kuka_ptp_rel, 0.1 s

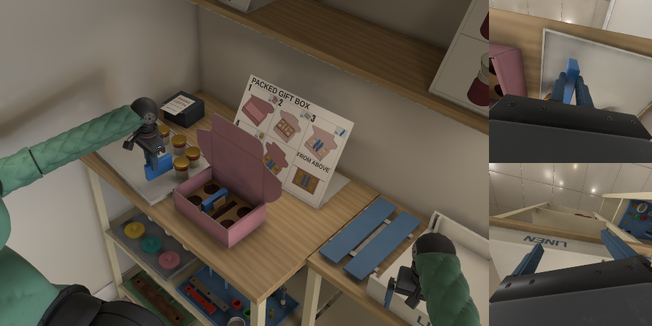R joints -3 81 -6 105 79 -83 16, 598 -677 135, 0 0 -100, -1 100 0, 110. L joints 55 29 -54 82 57 -100 12, 892 185 93, 0 0 -100, 47 88 0, 19. Torso joints 812. Base. Camera -239 -563 1225, 71 27 -65, 36 -93 0

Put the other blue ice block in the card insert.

L: PTP_REL {A1 0.50, A2 0.01, A3 0.28, A4 0.44, A5 0.34, A6 -0.85, A7 0.28}
L: GRIP(0.0)
